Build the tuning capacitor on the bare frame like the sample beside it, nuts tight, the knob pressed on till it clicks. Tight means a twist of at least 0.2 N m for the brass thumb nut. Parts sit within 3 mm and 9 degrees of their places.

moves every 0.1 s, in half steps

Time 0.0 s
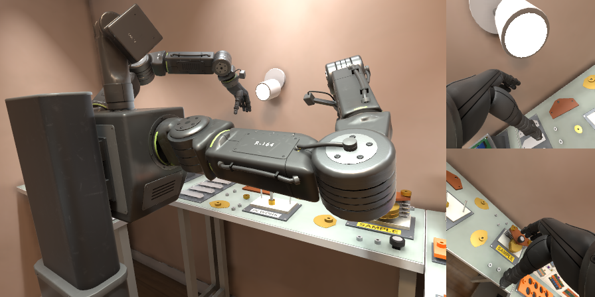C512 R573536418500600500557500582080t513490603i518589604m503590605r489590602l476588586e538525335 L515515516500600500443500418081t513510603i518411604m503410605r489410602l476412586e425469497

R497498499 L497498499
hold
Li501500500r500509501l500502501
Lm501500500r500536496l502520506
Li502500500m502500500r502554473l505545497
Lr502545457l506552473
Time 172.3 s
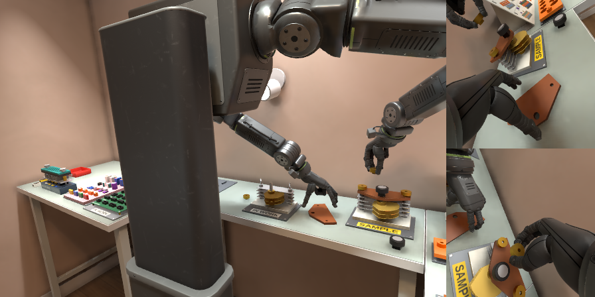C512 R608562447500600500499500600019t513523604i520555605m506555605r491536547l482535543e607482359 L571593461500600500401500511081t512510603i520412605m505411606r492466555l482467550e490508489

L497528499e498526478
L497524499e497524480
L497518499t500496501i500504501m500502500e497522483
L497514499t500491501i500510501m500508500e496518486
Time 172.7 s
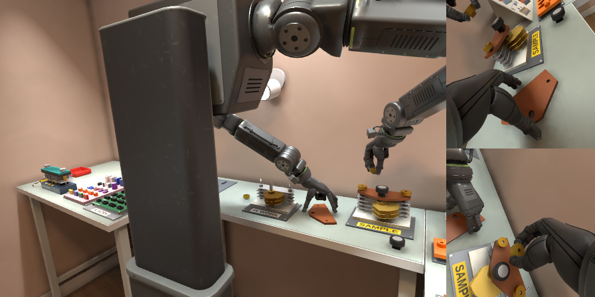C512 R608562447500600500499500600019t513523604i520555605m506555605r491536547l482535543e607482359 L571598461500600500401500511081t512509604i520413605m505412605r492466555l482467550e489513486

L497510499t500488501i500511501m500511500e497514488
Li500504500m500509500e499510491
Li500497500
Lt500503500i500501500m500501500
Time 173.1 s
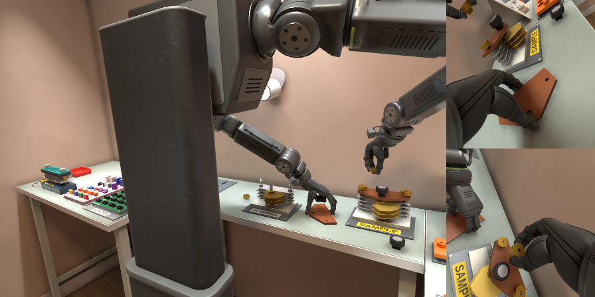C512 R608562447500600500499500600019t513523604i520555605m506555605r491536547l482535543e607482359 L571599461500600500401500511068t512500606i520419606m505421605r492466555l482467550e488514484

Lt500497501i499506501m500505500r500500498l501499498
Lt500489502i499510501m500508500
Lt501485502m500508500r500500497
Lt501484502i500508500m500508499l500500498
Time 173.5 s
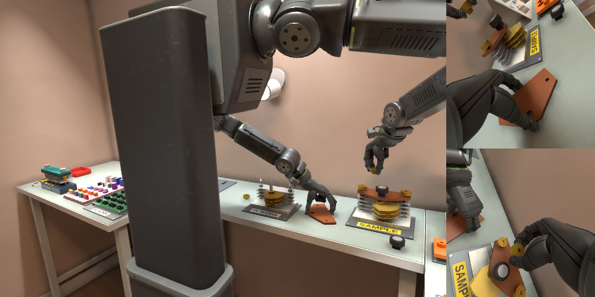C512 R608562447500600500499500600019t513523604i520555605m506555605r491536547l482535543e607482359 L571599461500600500401500511066t512501606i520423606m505423606r492466553l482467548e488515484

Li500509500m500508499r500500498
Lr500500498l500500498
Lt500485501i499508500r500500498l501500498
L496494498r500500498
L496488498r500500498l500500498
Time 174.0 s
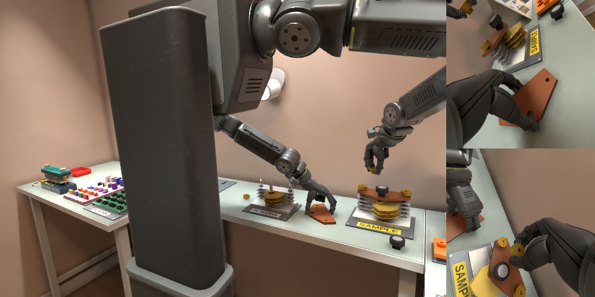C512 R608562447500600500499500600019t513523604i520555605m506555605r491536547l482535543e607482359 L571599460500600500401500511066t512501606i520423606m505423605r492466550l483467546e488514485

L497470499500496500500e485504510
L496450500500488500500
L490422504500474500500r500499498l500499499
L485392510500458500500
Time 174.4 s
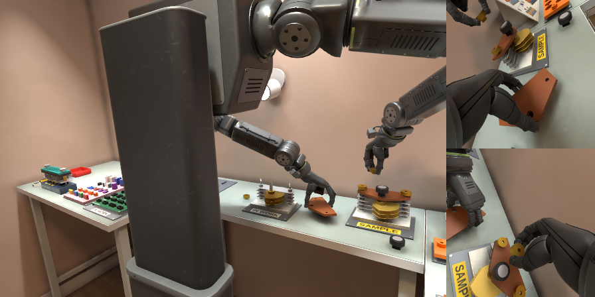C512 R608562447500600500499500600019t513523604i520555605m506555605r491536547l482535543e607482359 L570590461500600500400500502065t512501606i520423606m505423605r492466548l482466544e485515487

L476376518500446500500
L464378529500440500500
L450392541502436499500e456492535
L436412552500434500500e455486538
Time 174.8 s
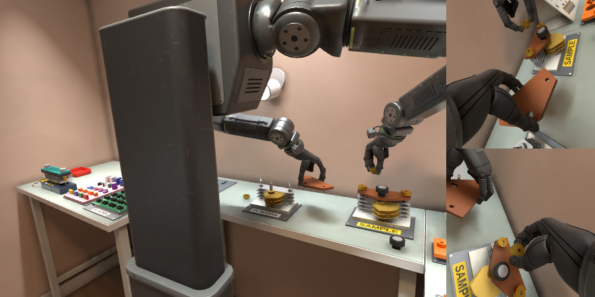C512 R608562447500600500499500600019t513523604i520555605m506555605r491536547l482535543e607482359 L565571466500600500405500469065t512501606i520423606m505423605r492465548l482466544e477514493

L418432565500430500500r500499499l500499499e446486538
L401450579500428500500e432492535
L393470586500430500500e428488536
L395492582500436500500e444458547
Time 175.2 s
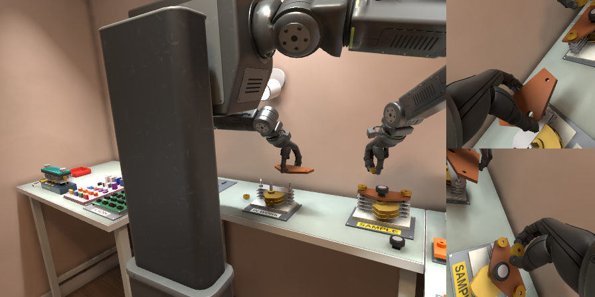C512 R608562447500600500499500600019t513523604i520555605m506555605r491536547l482535543e607482359 L549563478501600499424500435065t512501606i520423606m505423605r492465547l482465543e466513500

L414514566501448502500e466448545
L440534547501462502500e485464528
L465538527501476502500
L481526512
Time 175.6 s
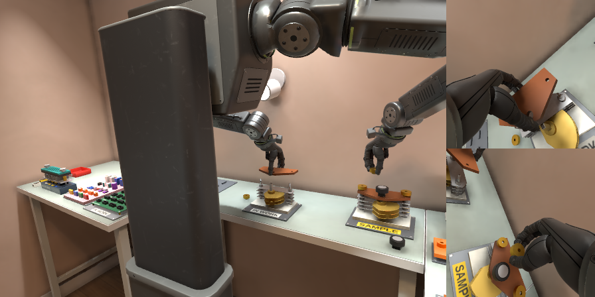C512 R608562447500600500500500600019t513523604i520555605m506555605r491536547l482535543e607482359 L540568486501600500440501420065t512501606i520423606m505423605r492464547l482465543e461507505

hold
hold
hold
hold
L495500492501500502500e513486506
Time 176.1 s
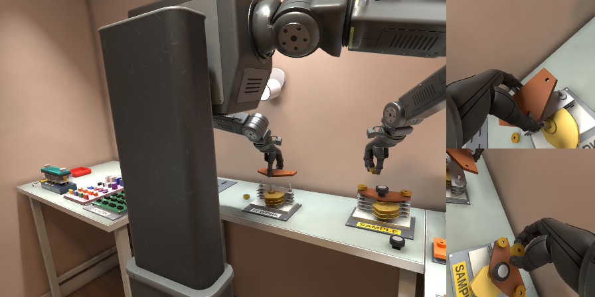C512 R608562447500600500499500600019t513523604i520555605m506555605r491536547l482535543e607482359 L540569486500600500440501420065t512501606i520423606m505423605r492464547l482465543e461507505

L492504486e524472511
L488510484502500503500e524476508
L489516486e515490502
L491520489e507502496
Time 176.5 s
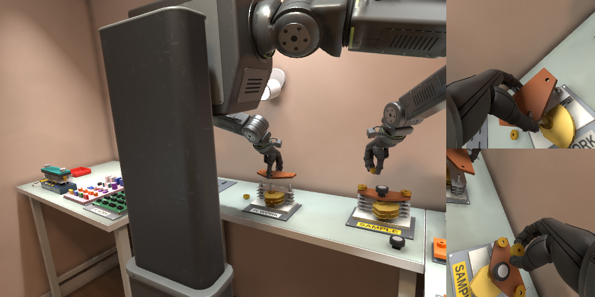C512 R608562447500600500499500600019t513523604i520555605m506555605r491536547l482535543e607482359 L538571484499600501440500420065t512501606i520423606m505423605r492464547l482465543e464504506

L494520494
L494520499
L497516499
L497514499
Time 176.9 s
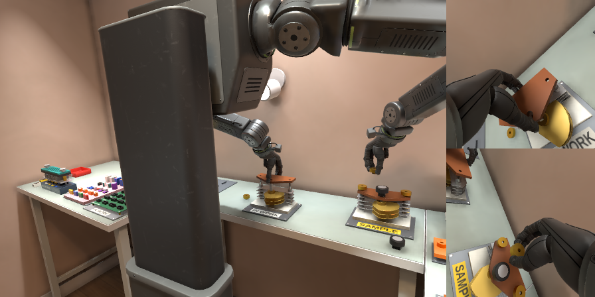C512 R608562447500600500500500600019t513523604i520555605m506555605r491536547l482535543e607481359 L538574484499600501440500420065t512501606i520423606m505423605r492464547l482465543e464506505

L497514499
L497524499
L497532499
L497530499
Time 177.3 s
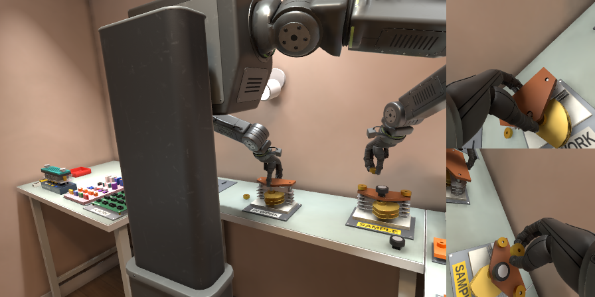C512 R608562447500600500500500600019t513523604i520555605m506555605r491536547l482535543e607481359 L538578484499600501440500420065t512501605i520423606m505423605r492464547l482465543e464508503

L497518499
hold
hold
hold
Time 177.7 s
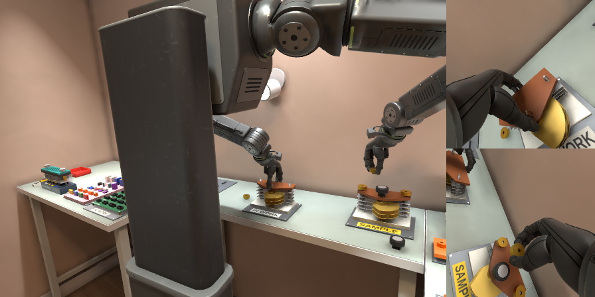C512 R608562447500600500500500600019t513523604i520555605m506555605r491536547l482535543e607481359 L538580484499600501440500420065t512502605i520423606m505423605r492464547l482465543e464509503

R479500508500498500500 L497500499t500489502i501505501m499505500
R460504518500494500500 Lt500496501i500502500m500502500
R429508533500488500500 L497498499t500501500i500499500m500499500
R407512544500484500500 L497494499
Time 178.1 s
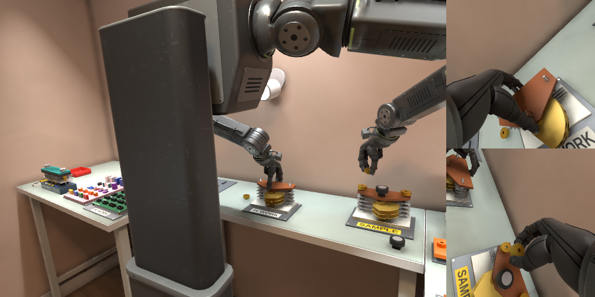C512 R603562450500600500497500600019t513523604i520555605m506555605r491536547l482535543e607484361 L538580484499600501440500420068t512503605i520423606m505423605r492464547l482465543e464509503

R387514554500478500500 L497480499t500501500i500498500m500498500
R377514560500476500500 L496466500t500502500i500497500m500497500e501482513
R372514563500472500500 L492460505500504500500t500503499i500496500m500496500e496474519
R369514563500470500500 L482462513500506500500i500494500m500493500r500500503l501502502
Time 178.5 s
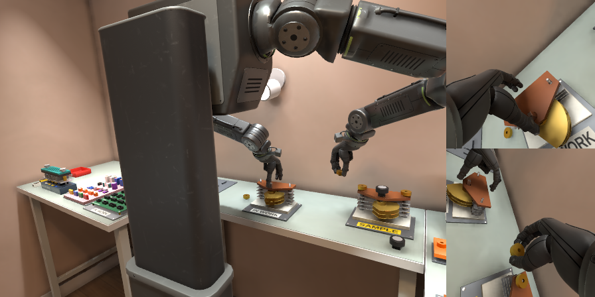C512 R585565459500600500484500599019t513523604i520555605m506555605r491536547l482535543e606494369 L538576484499600501440500420073t512505605i520419606m505420605r492464547l482465543e464507504

R369516563502470499500 L461482532500516500500r500501503l500501502
R371516562502470499500 L439506553499528498500t501498500i500503500m500504500r500502508l501502507
R377514560500474500500t503514496m499493497 L415532575499544498500t501492500i500510500m500512500e390456536
R386512555500478500500t503516495i499493498m499492497 L400548586497556499500t501488500i500510499e380450530
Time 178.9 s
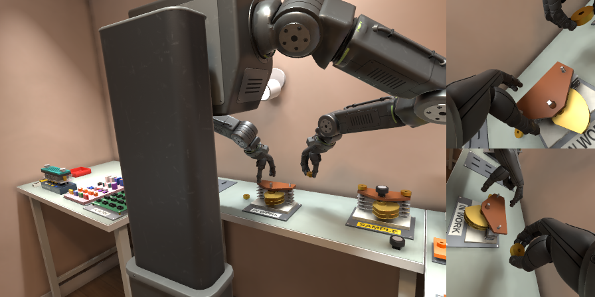C512 R564568469500600500467500595019t513523604i520555605m506555605r491536547l482535543e603506382 L530576491499600501430500429070t512503605i520421606m505421605r492467554l482467548e453502509

R407510544500484500500t503518495i499492498m499491497 L400560586497560499500t500489500i500509499m500512500e392456520
R432508531500490500500t502519494i498491498 L412568574497554499500t500489500i500510500m500505500e417474507
R461504517t501516495i498492498m500493497 L437568551499542498500t500495500i500505500m500505500e452494499
R483500506t500512496i499493498m500493497 L461560529499528498500t500496500i500505500m500504500
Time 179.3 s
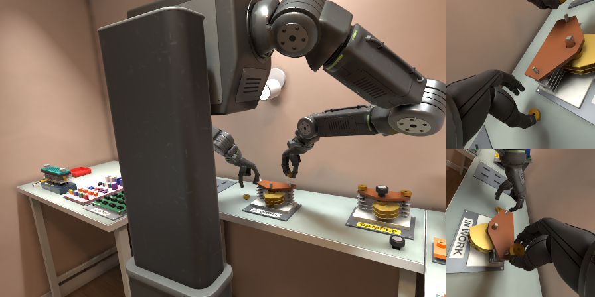C512 R551570476500600499461501592019t514524604i520555605m505555605r491536547l482535543e598512392 L515587504500600500411500454046t513490605i520432605m505431605r492467555l482467550e438496511

L483542511500516500500t500501500i500500499m500501500
Rm500494498 Lt500495500i500503500m500502500
Lt500499500i500501500
Lt500497499i500502500m500503499
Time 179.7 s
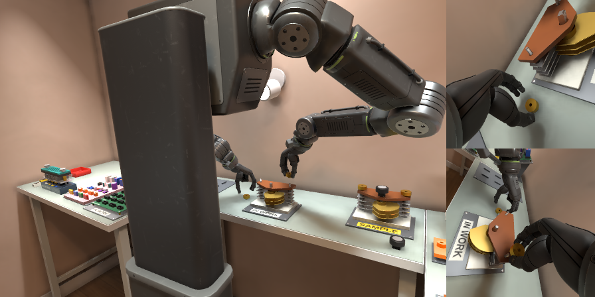C512 R551570476500600500460500592019t513523604i520554605m505555605r491536547l482535543e598512392 L513592506500600500408500460041t513488605i520434605m505433605r492467555l482467550e437498511

Lt500490499i500506500m500506499r500499498l500500499
Lt500499500i500501500m500501500r500500501l499500500
Li500499500m500499500r500500501l500500501
Ll500500501
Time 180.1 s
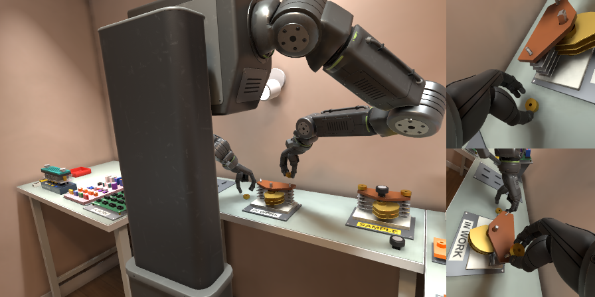C512 R551570476500600500460500592019t513523604i520554605m505555605r491536547l482535543e598512392 L513592506500600500408500460036t513485604i520436605m505436605r492466555l482467550e437498511

R501500497 L503498498
hold
hold
hold
